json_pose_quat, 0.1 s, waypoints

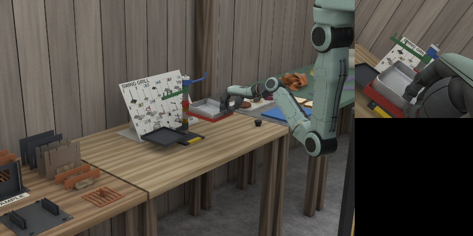R 572 -89 192, 48 8 -87, 87 8 49, 0, tips 22 47 148, 34 64 150, 6 62 149, -16 60 146. Base. Camera -570 1681 887, 59 -74 -33, -78 -63 0
{"arm": {"position": [0.572, -0.089, 0.192], "rotation": [0.155, 0.649, 0.718, 0.198], "gripper": 0.000, "thumb": [0.022, 0.047, 0.148], "index": [0.034, 0.064, 0.150], "middle": [0.006, 0.062, 0.149], "ring": [-0.016, 0.060, 0.146]}, "base": [0.000, 0.000, 0.000]}

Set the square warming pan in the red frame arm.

{"arm": {"position": [0.572, -0.089, 0.191], "rotation": [0.152, 0.648, 0.721, 0.195], "thumb": [0.018, 0.075, 0.135], "index": [0.026, 0.044, 0.140], "middle": [0.006, 0.053, 0.145], "ring": [-0.016, 0.055, 0.144]}, "base": [-0.001, 0.000, 0.000]}
